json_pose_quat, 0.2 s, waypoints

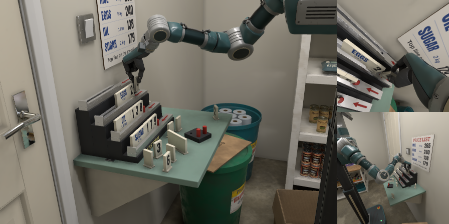R 609 -144 988, 3 -21 -98, 100 -7 4, 0, tips 15 34 124, 17 53 126, 7 45 63, -10 43 56, -22 42 51. Base. Camera 128 951 1331, 29 -88 -37, -95 -30 -4
{"arm": {"position": [0.609, -0.144, 0.988], "rotation": [0.085, 0.729, 0.677, -0.060], "gripper": 0.000, "thumb": [0.015, 0.034, 0.124], "index": [0.017, 0.053, 0.126], "middle": [0.007, 0.045, 0.063], "ring": [-0.010, 0.043, 0.056], "little": [-0.022, 0.042, 0.051]}, "base": [0.000, 0.000, 0.000]}

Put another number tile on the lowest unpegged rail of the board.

{"arm": {"position": [0.611, -0.141, 0.979], "rotation": [0.070, 0.737, 0.669, -0.065], "thumb": [0.018, 0.045, 0.120], "index": [0.019, 0.042, 0.121], "middle": [0.006, 0.045, 0.063], "ring": [-0.011, 0.042, 0.056]}}
